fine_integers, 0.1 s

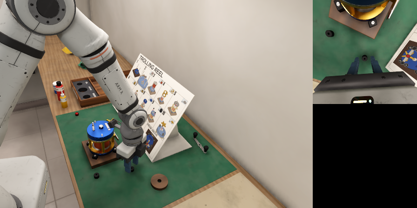R 446 160 829, 0 0 -100, 69 72 0, 35. Base. Camera 365 -365 1450, 23 80 -55, 97 -23 7
44609,16014,82935,-11707,-29111,50,3480,0,0,0

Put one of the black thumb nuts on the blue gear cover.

44574,15996,81758,-11710,-29120,37,2580,1,1,0
